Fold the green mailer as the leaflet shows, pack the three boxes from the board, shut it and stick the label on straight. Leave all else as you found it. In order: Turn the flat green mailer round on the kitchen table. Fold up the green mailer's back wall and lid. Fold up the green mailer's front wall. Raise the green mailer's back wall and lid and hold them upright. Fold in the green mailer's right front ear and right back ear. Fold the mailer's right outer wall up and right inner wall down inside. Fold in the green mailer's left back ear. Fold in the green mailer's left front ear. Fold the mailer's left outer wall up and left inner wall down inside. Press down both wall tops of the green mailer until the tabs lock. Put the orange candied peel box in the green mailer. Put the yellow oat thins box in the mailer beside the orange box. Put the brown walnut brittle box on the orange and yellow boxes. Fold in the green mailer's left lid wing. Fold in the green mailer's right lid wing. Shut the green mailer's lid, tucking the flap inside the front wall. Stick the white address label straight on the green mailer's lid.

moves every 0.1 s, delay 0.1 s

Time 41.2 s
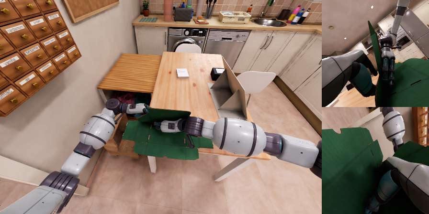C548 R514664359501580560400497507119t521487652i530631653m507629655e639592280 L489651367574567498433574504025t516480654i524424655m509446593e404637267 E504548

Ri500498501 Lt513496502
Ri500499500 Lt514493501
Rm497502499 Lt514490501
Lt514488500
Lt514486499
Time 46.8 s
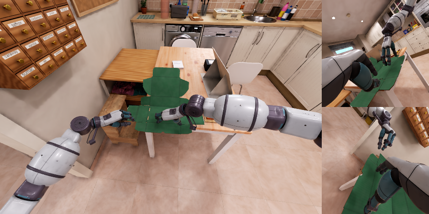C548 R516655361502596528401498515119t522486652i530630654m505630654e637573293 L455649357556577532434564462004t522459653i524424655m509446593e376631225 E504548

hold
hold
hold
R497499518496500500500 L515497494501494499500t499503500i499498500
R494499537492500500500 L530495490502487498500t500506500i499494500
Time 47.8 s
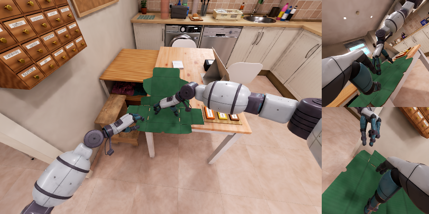C548 R512656383500599510401499514119t522486652i530630654m505630654e620572307 L474647351548572551450569448022t521471653i523413655m509446593e392641207 E504548

R501509522494500500500 L542513481505486497500e563523458
R501508518495500500500 L538513483505487497500e558516462
R500507515496501500500 L532512486504489497500e555511466
R500505509 L520507491503494498500e539506477
R500502504500500500500 L510504495501497499500e519502489
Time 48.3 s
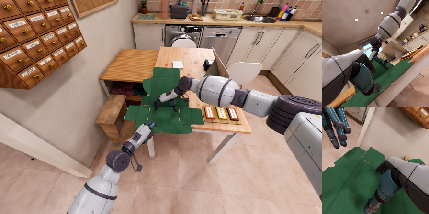C548 R512659393500600500401500515119t522486652i530630654m505630654e610576312 L493653343538565566467576444023t521472653i522412655m509446593e422649189 E504548

L502502498500499500500e506500496
hold
hold
hold
hold
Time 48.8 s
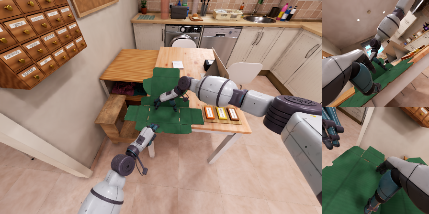C548 R512660393500600500401500514119t522486652i530630654m505630654e610576312 L494653343538564567468577444023t521472653i522412655m509446593e424649188 E504548

hold
R500500501 L500500501
R501500502
L501500501
hold
L500500500
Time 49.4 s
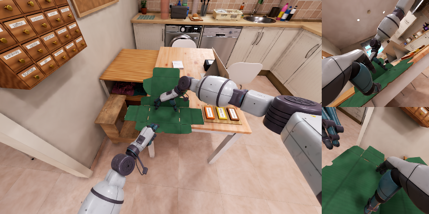C548 R512660394500600500401500515119t522486652i530630654m505630654e610576312 L495653343538564567468577444023t521472653i522412655m509446593e424649188 E504548

hold
R500504500 L501506501501500499500
R500511499 L504516503503500498500
R499516499 L505523505504500498500
R499517500 L504525506504500498500
R500513500 L503520505503500498500
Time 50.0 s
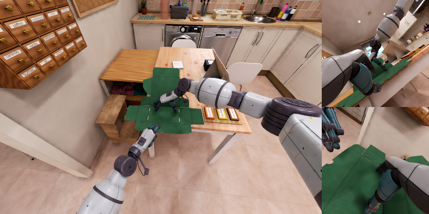C548 R512664394499600501401499514119t522486652i530630654m506629654e609579311 L496660345539560569470580447023t521472653i522412655m509446593e412648195 E504548

R501513498m499501501 L501511502
Rm499502502
R501512499
hold
hold
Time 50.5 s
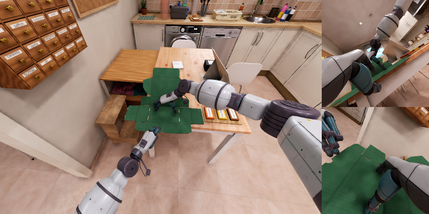C548 R512664394498600502401498515119t521486652i530630654m506629654e609580312 L497664346540558571471581449023t521472653i522412655m509446593e409647198 E504548

Rm500503501
L499501503
Rm500504501
hold
hold
Rm499505501 L501501511
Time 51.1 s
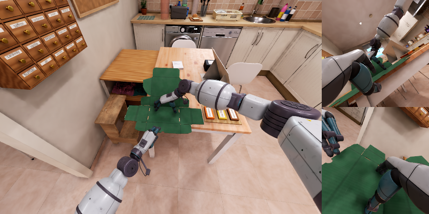C548 R512664394497600502401497515119t521486652i530630654m506629654e609580311 L497664346540559571471581449023t521472653i522412655m509446593e408647199 E504548

L502501520
L503500523
Rt501501500m499505500 L503497520
Rm499506500 L501490515499501501500
Rt501501500 L500483511499502501500
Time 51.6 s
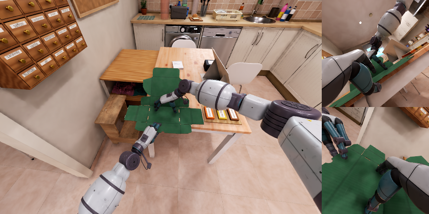C548 R512664394497600502401497515119t521486652i530630654m506629655e610580311 L498663355540559570471581449024t521473653i522412655m509446593e412650206 E504548

L501476511499505501500
Rt502501501m499506500 L501473513498508501500t500497500
L500473519497511502500t500494500e472492540
L501475524497513502500t499492500e459484555
Rt502501500 L503479529497514503500t499490500e454477566
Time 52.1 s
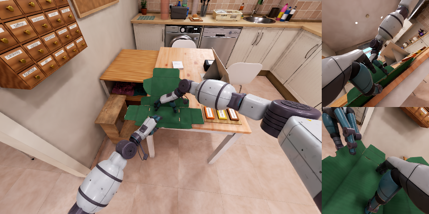C548 R512664394498600502401498515119t521486652i530630654m505631655e609580312 L499651361547563562462578450030t522479654i522412655m509446593e402647222 E504548

L504485532495514504500t499489499
L504492534494514506500t499488499
L504497534494514507500t498488498
L503502529494512506500
Rt502502500m500503500 L502504522495509505500t497492498
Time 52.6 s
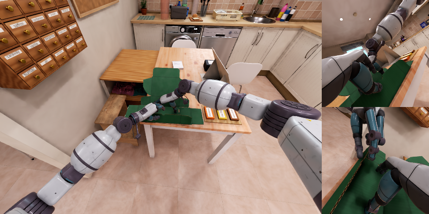C548 R512664394498600502401498515119t521486651i530630654m505632654e609580311 L501646376553573543443569455021t523470654i522412655m509446593e386632257 E504548

L501505513497505504500
Rt502503500 L501503507t496498499
Rt502505501 L500503503500501500500t496500499
Rm500501501 Lt496502500
Lt497503500
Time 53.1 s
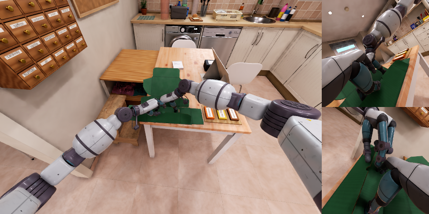C548 R512664394498600502401498515119t521487651i530630654m505633654e609580312 L501647380553577536437564456017t522466652i522412655m509446593e386629262 E504548

Lt496504500
Rm501500501
L499502503t496505501
Rm501499501 Lt497505501
Lt497506501
Rm500498501 Lt497506501
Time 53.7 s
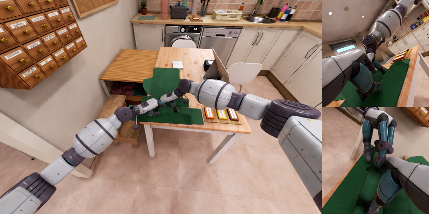C548 R512664394498600502401498515119t522486651i530630654m506632654e609580312 L502647380553576537437564456020t521469653i522412655m509446593e386629263 E504548

Rm500498502
Lt498506501
Rm500497502 Lt498505501
hold
Lt499505500
Rm501497501
Lt499505500
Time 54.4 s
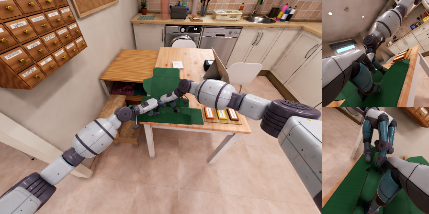C548 R512664394498600502401498515119t522487651i530630654m506632655e609580312 L501647380553576537437564456024t520473653i522412655m509446593e386629263 E504548

Rm501496501 L499503500
L492501488501503499500t499503500
L483500475502507497500
L477503469502508495500t500501500
Rt501505501m500495502 L476507469502507495500
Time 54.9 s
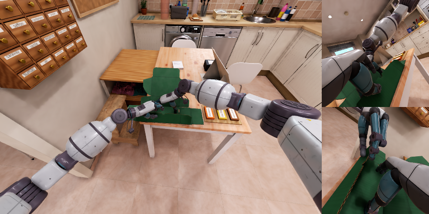C548 R512664394498600502401498515119t522486651i530630654m506631654e609580312 L496646370558574534436568463027t520476653i522412655m509446593e380628255 E504548

L471508472502506496500t500499500
L465507477501506497500t501497500
Rt501505501 L456503484500507498500t501497500
L448499490499507500500
Rt500505501 L443497494499506501500e477483488
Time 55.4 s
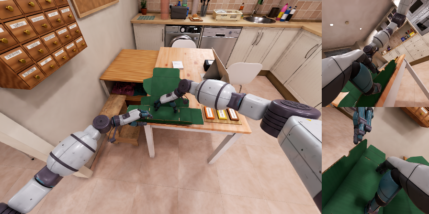C548 R512664394498600502401498515119t522487651i530630654m506631654e609580312 L475648358565571529435571472024t521473653i522412655m509446593e374628238 E504548

Rm501495502 L445496495499506501500e477481492
Rm501494502 L464498497499504501500t500499500
L486501500499502501500
Rm501495501
hold
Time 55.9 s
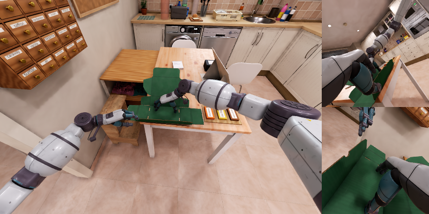C548 R512664394498600502401498515119t522487651i530630654m506631655e609580312 L460646356565572525433570475023t521472653i522412655m509446593e368623236 E504548

hold
hold
hold
L500502501
hold
hold
Rm501494502
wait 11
Rt500505501
hold
hold
Rm501493502
hold
hold
hold
Rt499505501
hold
hold
hold
hold
hold
Li500499500
Lt500505501i500492501m499499504
Lt500518502i500481502m498495526
Lt500530501i502469500m497468552
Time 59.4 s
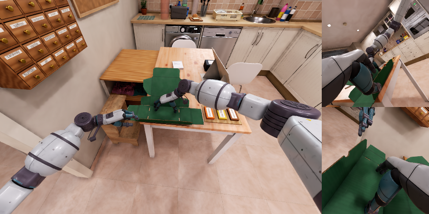C548 R512664394498600502401498515119t522487651i530630654m506631654e609580312 L460646356565572525432569475028t521475654i522407656m508445596e368622236 E504548

Lt501532499i507469498m498439554
Lt501522497i505481498m499431533
Lt500514497i505489498
Lm500479500
hold
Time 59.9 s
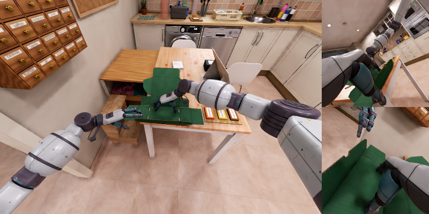C548 R512664394498600502401498515119t522487651i530630654m506631654e609580312 L460646356565572525432569475119t522512652i529372654m506374655e368622236 E504548

hold
R501508499498501498500m501492502 L489498504497497499500t500493501i500505501m500503500
R502503499498502499500 L478495507494494498500t500490501i500508501m500507500
R502498500499502500500 L474493508493493497500t500488501i500510501m500510500
R502494500500502500500t501503501e505493500 L475493509493492497500t500489500i500510500m500511500
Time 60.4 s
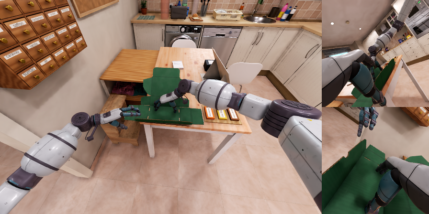C548 R512664394498600501402497517118t521490651i530630654m507628655e611580310 L454645357565572524436569467109t521506653i529377655m506375655e365620233 E504548

R502492497500504501500t501498501m500499501 L479495512492491497500t500489500i500510500m500511500
R502493494500507501500t501495500m499505499 L483496515491491497500t500489500i500510500m500511500
R504498488500510501500m499507498 L488498522490490496500t500494500i500510500m500511500e494492509
R506499485500511501500 L492499528489488495500t500495500i500504500m500505500e496492514
R507501481500512501500t500499500 L495500531488488495500t500497500i500504500m500505500e498493517
